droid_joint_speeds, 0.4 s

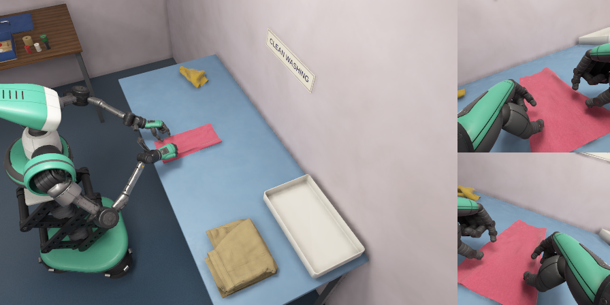R joints 38 30 -38 105 18 -50 51, 610 -58 846, 31 41 -86, 94 1 34, 17, tips 15 24 124, 15 69 126, 6 44 74, -10 40 66, -22 39 59. L joints 65 44 -73 104 16 -43 84, 612 55 845, 32 -40 -86, -94 0 -35, 17, tips 15 -24 125, 15 -69 125, 6 -44 74, -10 -40 66, -22 -39 59. Torso joints 206. Base. Camera 352 -1274 2320, 28 57 -77, 91 -42 2

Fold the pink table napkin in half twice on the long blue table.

[-0.07, -0.01, 0.00, -0.06, -0.05, 0.12, 0.01, 0.82, 0.000, 0.000, 0.000, 0.000, 0.000, 0.000, 0.000, 0.000, 0.000, 0.000, 0.000, 0.000, 0.000, 0.000, 0.000, -0.09, -0.03, 0.00, -0.06, -0.11, 0.06, 0.04, 0.82, 0.000, 0.000, 0.000, 0.000, 0.000, 0.000, 0.000, 0.000, 0.000, 0.000, 0.000, 0.000, 0.000, 0.000, 0.000, 0.000, 0.000, 0.000, 0.000]
